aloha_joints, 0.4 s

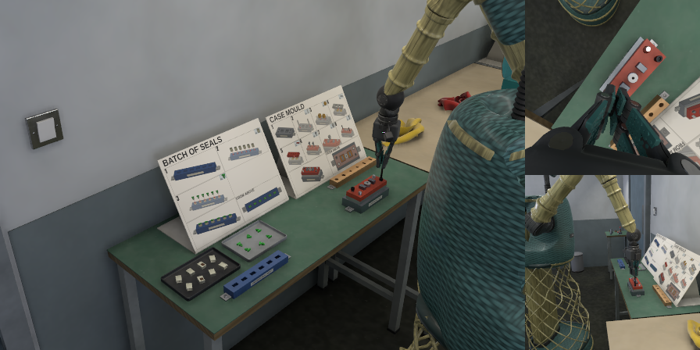R joints 136 2 7 113 -14 -24 65, 679 -176 145, 0 0 -100, 75 67 0, 5. Torso joints 707. Base. Camera -655 904 1058, 78 -37 -50, -43 -90 0
[2.367, 0.029, 0.115, 1.966, -0.253, -0.419, 1.135, 0.04, 0.707, 0.000, 0.000, 0.000]

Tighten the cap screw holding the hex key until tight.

[2.365, -0.126, 0.006, 1.935, 0.198, -0.434, 1.689, 0.29, 0.706, 0.000, 0.000, 0.000]
